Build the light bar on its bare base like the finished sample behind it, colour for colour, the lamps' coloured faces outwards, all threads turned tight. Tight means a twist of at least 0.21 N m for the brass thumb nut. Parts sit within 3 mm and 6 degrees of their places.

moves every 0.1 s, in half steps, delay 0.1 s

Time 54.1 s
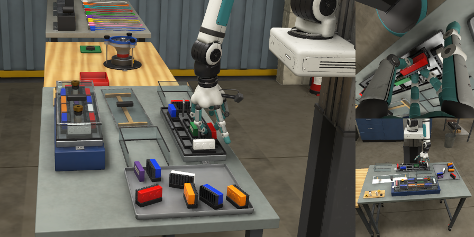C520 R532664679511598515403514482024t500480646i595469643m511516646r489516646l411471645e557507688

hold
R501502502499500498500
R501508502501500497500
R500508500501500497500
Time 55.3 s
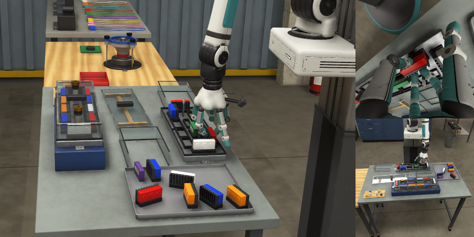C520 R533668679502600509402503481024t500480647i595469643m511516646r488516646l411471645e556508688

R503504503
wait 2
R503500503t500512494i503499498m498492497r503491496
Rt500503499i501500500m500498499r501498499
Rt500499500m501500500r499500500
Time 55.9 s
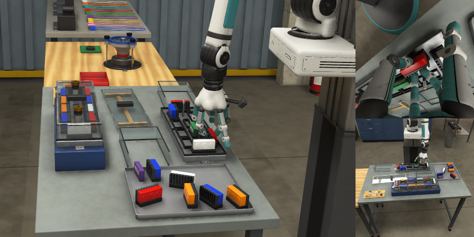C520 R533669679501600507402503481024t500479647i595469643m511516646r488516646l411471645e556508688

Rm501500500r499500500
R503500503t500499500m501500500r499500500
Ri499500501m501501500r499501500
R505498502t500496500i503499498m503503500r497503500l496499498
R505496502t500495499m503504499r497504499
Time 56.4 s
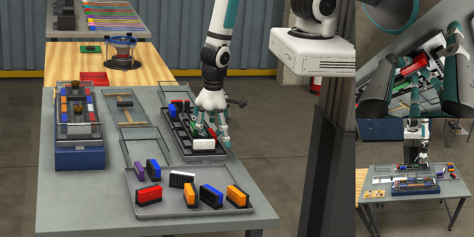C520 R533669679501600507402503481028t500477647i596469643m512518646r487518646l410471645e556508688

R503484503t500497500m503503500r497503500
R501468502i503499498m501501500r499501500l497499498
R497446499t500499500i509497493m501501501r499501501l489496493
R492428492i508497494m501501501l487496492
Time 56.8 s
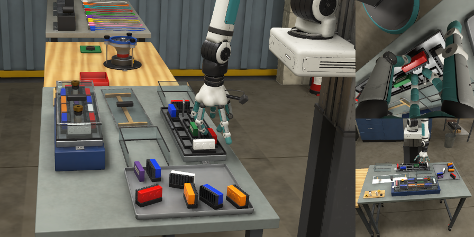C520 R533662679501600508402503481037t500473647i598469641m515521646r485521646l404469641e561503691

R478416473498496501500i512496491l487496491
R463414453498494501500l490497492
R445428432497494499500i507498494
R432450416496492500500i504499497l496499496
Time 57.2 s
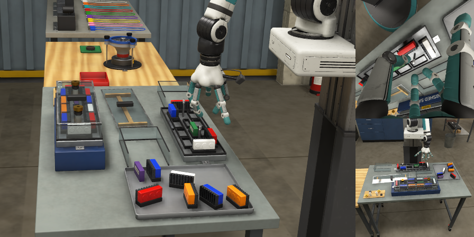C520 R527647672500600506402502478038t500472647i606466635m515522646r484522647l390464632e569496694

R423474406496492500500i504499497
R422488403496494500500r500501500
R420498404496496500500i504498496
R423508405496496502500i504498496
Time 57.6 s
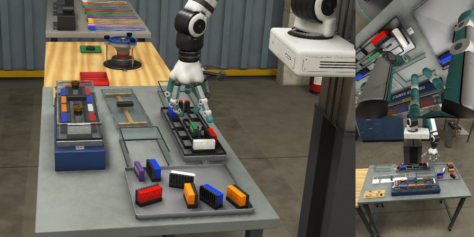C520 R510642651501600504404502474039t500472647i610465632m516522646r484522647l388464630e566501688

R427524409494496502500i503499497
R432540416
R447556436496498502500
R463568455
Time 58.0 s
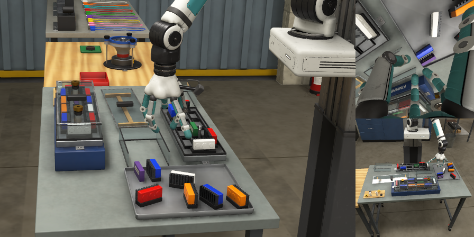C520 R494648631501600502404501471039t500472647i613463629m516522646r484523647l388464629e556515677

R479568476496500502500
R492560491
R497544499
R501528502
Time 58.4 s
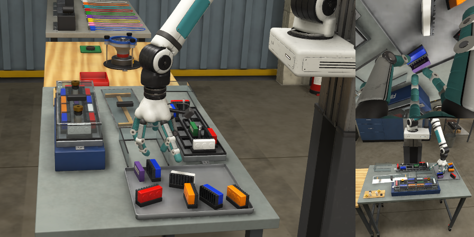C520 R490663626501600501404501471039t500472647i613463629m516522646r484523647l388464629e549528671

R503512503
hold
hold
hold
